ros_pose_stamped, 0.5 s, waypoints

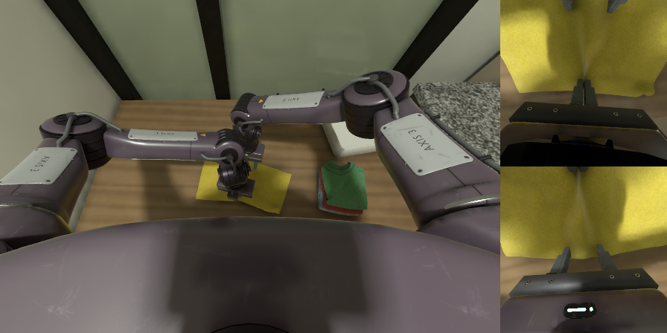R 463 11 27, -5 1 -100, 22 98 0, 50. L 341 42 38, 5 -1 -100, -26 -97 0, 3. Base. Head 0 64. Camera 118 1 721, 43 0 -90, 0 -100 0
right_pose: {position: {x: 0.4628, y: 0.0109, z: 0.0272}, orientation: {x: -0.110, y: -0.994, z: -0.003, w: 0.026}}
right_gripper: {position: 0.0505}
left_pose: {position: {x: 0.3414, y: 0.0422, z: 0.0383}, orientation: {x: 0.991, y: -0.131, z: 0.026, w: 0.002}}
left_gripper: {position: 0.0026}
base: {forward: 0.0000, left: 0.0000, turn_left: 0.000}
head: {pan: 0.002, tilt: 1.118}

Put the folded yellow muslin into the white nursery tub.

right_pose: {position: {x: 0.4608, y: 0.0122, z: 0.0148}, orientation: {x: -0.110, y: -0.994, z: -0.003, w: 0.026}}
left_pose: {position: {x: 0.3415, y: 0.0422, z: 0.0382}, orientation: {x: 0.991, y: -0.132, z: 0.027, w: 0.002}}
left_gripper: {position: 0.0028}
base: {forward: 0.0002, left: 0.0000, turn_left: 0.000}
